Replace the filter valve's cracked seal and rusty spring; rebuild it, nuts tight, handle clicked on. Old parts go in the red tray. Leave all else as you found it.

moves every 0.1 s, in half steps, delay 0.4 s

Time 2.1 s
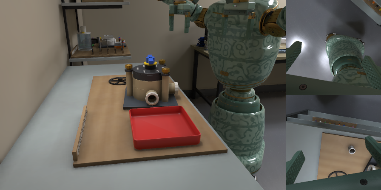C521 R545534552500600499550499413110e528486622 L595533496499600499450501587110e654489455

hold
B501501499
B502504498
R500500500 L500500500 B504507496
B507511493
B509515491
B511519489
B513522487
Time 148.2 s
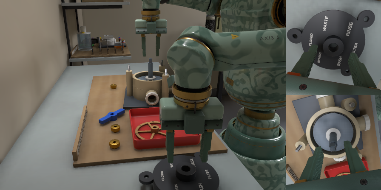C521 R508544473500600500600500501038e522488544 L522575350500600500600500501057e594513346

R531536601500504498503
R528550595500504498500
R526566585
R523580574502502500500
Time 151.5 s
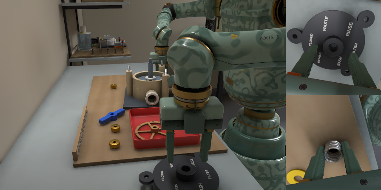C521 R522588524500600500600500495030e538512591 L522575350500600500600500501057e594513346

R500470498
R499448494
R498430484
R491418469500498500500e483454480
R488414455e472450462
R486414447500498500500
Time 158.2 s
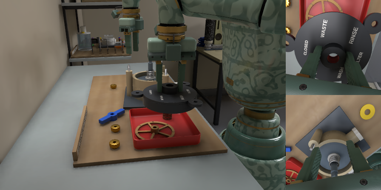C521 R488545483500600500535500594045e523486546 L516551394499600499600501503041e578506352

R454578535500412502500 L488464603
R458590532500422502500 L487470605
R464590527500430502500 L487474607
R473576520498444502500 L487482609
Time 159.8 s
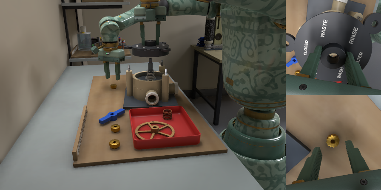C521 R466578500500600500413500549044e520505543 L506536468500600500600500502041e539488404

R502498500
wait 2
R502498500 L500510500
L500522500
L500540500
L502552498
L502554500
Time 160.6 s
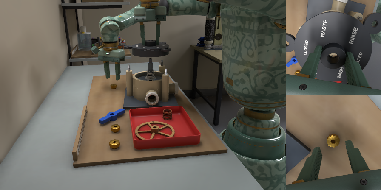C521 R466578500500600500413500549044e520505543 L506536468500600500600500502041e539488404

L502544500e496540499
L502534502
L502526500
L502524500
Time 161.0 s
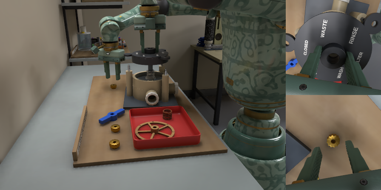C521 R466578500500600500413500549044e520505543 L506544468500600500600500502041e538494403

L502522500
L502518500
L502516500
hold
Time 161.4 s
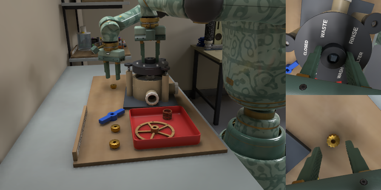C521 R466578500500600500413500549044e520505543 L506553468500600500600500502042e537501403

hold
hold
L500504502500500498517
hold
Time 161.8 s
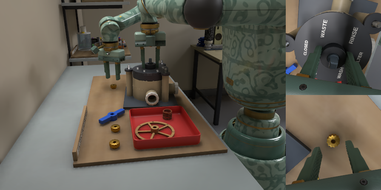C521 R466578500500600500413500549044e520505543 L506558468500600500600501502042e537504403

R500498500 L502500500
L502500500
L502492500
L502478500
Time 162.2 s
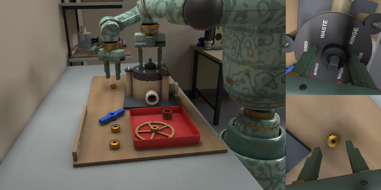C521 R466578500500600500413500549044e520505543 L506558468500600500600500502058e537504403

L500454498500498500500
L499428496
L495430480500490500497
L488456455500478500497
L480484434500468500500
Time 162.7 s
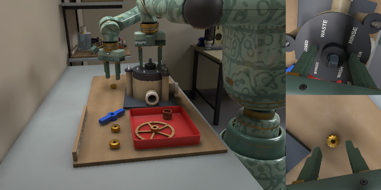C521 R466578500500600500413500549044e520505543 L506555468500600500600500502058e537501403

L477500426500464500500
L479508426500464500500
L479514424498464500500
L477518424498462500496
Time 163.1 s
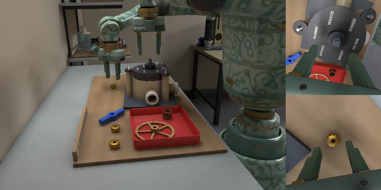C521 R466578500500600500413500549044e520505543 L504543461500600500599500514055e540493397

L477520426500462500500
L479524424500464500500
L479526424500464500500
L477532426500464500500
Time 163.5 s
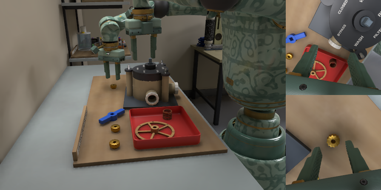C521 R466578500500600500413500549044e520505543 L500545447500600500593500537055e543494389

L477538426498464500500
L477540424498462500496
L479540424500462500500
L479542426500464500500
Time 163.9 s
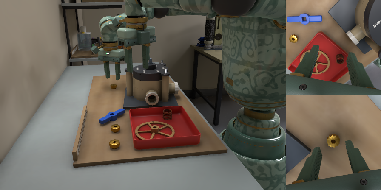C521 R466578500500600500413500549044e520505543 L494551428500600501576500565051e548498379

L477542426498464500500
L477542426498464500500
L479542426500464500500
L479542426500464500497
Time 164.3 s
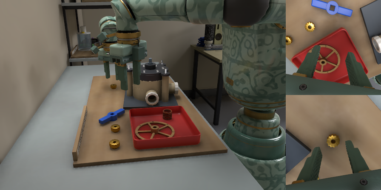C521 R466578500500600500413500549044e520505543 L490559413500600500558500582047e551501375

L477542426500464502500
L481534438498468502500
L488524455498478500500
L492512475498488500500
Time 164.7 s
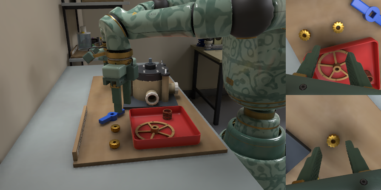C521 R466578500500600500413500549044e520505543 L484570395501600500530499595047e552508373

hold
L500498500
hold
hold
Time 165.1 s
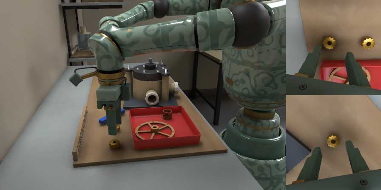C521 R466578500500600500413500549044e520505543 L481577383501600500510500600044e551511375

L502510500
L502522500
L502534502
L502542502
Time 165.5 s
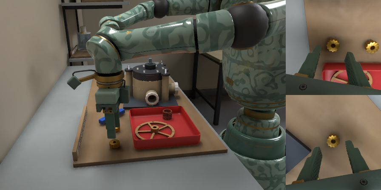C521 R466578500500600500413500549044e520505543 L480577382500600500509500600044e551511374

L502536500
L502524500
L500510502500500502500
hold
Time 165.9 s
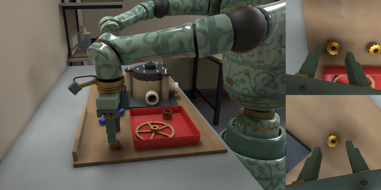C521 R466578500500600500413500549044e520505543 L480583383500600500509500600044e551515376

hold
hold
L502500500500500500460
L502500500500500500460
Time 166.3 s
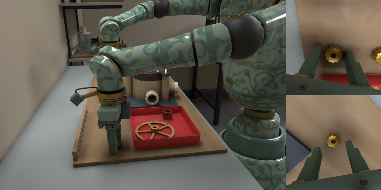C521 R466578500500600500413500549044e520505543 L480588382500600500509500600044e551517376

L500498500500500500470
hold
hold
hold
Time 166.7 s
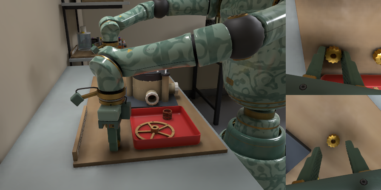C521 R466578500500600500413500549044e520505543 L481588382500600500509500600027e551517376

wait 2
R507488505500510500500 L502484500
R516478514500524500500 L503464504500498500500
R533464530500550500500 L503440518500490500500
R547456544500572500500 L503424538500480500500
R556448551500586500500 L505430566500466498500e494452503
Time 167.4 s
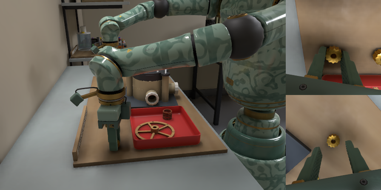C521 R466578500500600500413500549044e520505543 L480588382500600500509500600027e551517376

R558446552500592500500 L509444590500452498500
R560446554500594500500 L508450600502446498500
R560446554500596498500 L508450600502446498500
R560446554500596498500 L508450600500446498500
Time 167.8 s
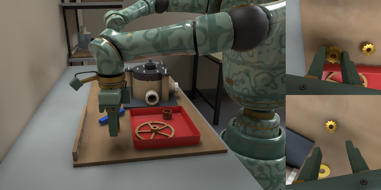C521 R473570507500600500441500581044e523497560 L481574388499600500498500600027e551508375

R560446554502594498500 L508450600500446500500
R560448554502594498500 L508450598500446500500
R558448554502594498500 L508450598502446498500
R556448553500592498500 L508452600502446498500
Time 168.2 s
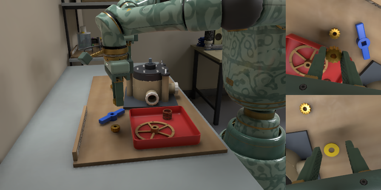C521 R486558518499600499508501600044e530491577 L482563410500600500459500591027e547499381

R553452547500584498500 L509458602500444500500
R541464534502562498500 L509470604500442500500
R525478521502538498500 L509482602500444500500
R512490510500518500500 L506490600500446500500
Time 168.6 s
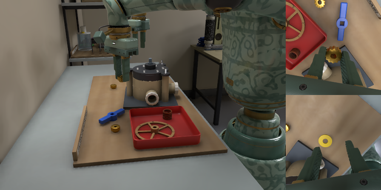C521 R498547530499600500571501570044e540488591 L483553431500600500426500567027e542490393

R505496503500506500500 L505492594500448500500e492482582
L506492572500460500500e497486563
L504494544502476500500e499492538
L503498518502488500500
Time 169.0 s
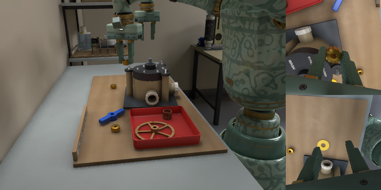C521 R506541536500600500592500538044e545488596 L485547451500600499407500536027e540485405

hold
hold
hold
L502514498
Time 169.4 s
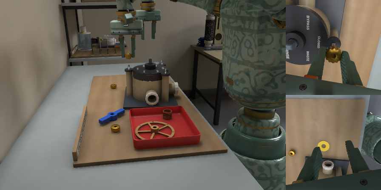C521 R506540536500600500594500535044e545488597 L486546467500600500400500505027e539482419

L502530498
L502536498
L500534498
L502530500
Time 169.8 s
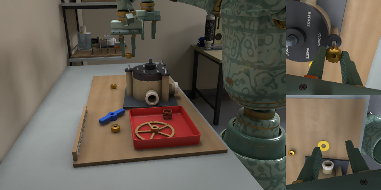C521 R506540536500600500593500536044e545487596 L486547467500600500400500505027e538482419

L502522500500508500500
L502512500500546502500
L502504498500586502500
L502504498500606500500
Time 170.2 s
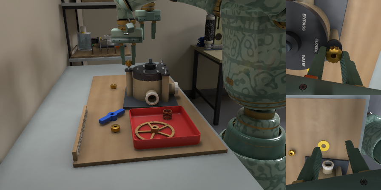C521 R506540536500600500593500536044e545487596 L486555467500600500400500505027e537486419

L500504500500610502500
L500504500502610502500
L500504500502610502500
L500504500502610502500e497524492
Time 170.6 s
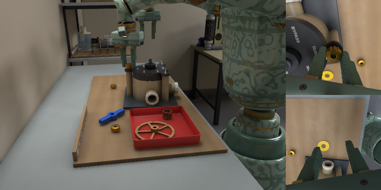C521 R506540536500600500593500536044e545487597 L486556467500600500417500555027e536491417

L498504500502610502500
L498502502504610501500
L498502502504610501500
L498502502504610501500
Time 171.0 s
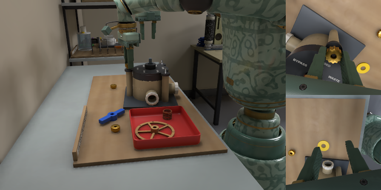C521 R506540536500600500593500536044e545487596 L486556467500600499474501596027e536495416

L499502504504610501500
L499502504504610501500
L501502504504610501500
L501502506504610501500
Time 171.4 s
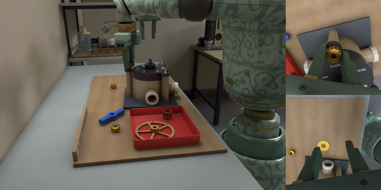C521 R506540536500600500593500536044e545488596 L486556467500600499553501585027e535501415

L501502506504610501500
L501502506504610501500
L503502506502610502500
L503502506502610502500
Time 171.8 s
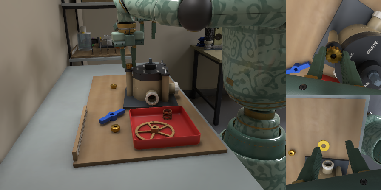C521 R506540536500600500593500536044e545488596 L486556467500600499598500519027e535506415

L503502506504610501500
L503502506504610501500
L505500505504610501500
L505500503504610501500
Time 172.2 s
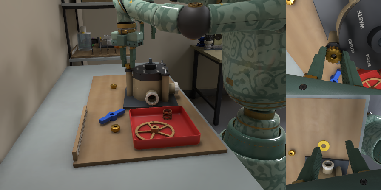C521 R506540536500600500593500536044e545488597 L485556467500600499574499433027e535513416

L505500503504610501500
L505500503504610501500
L504500501504610501500
L504500501504610501500
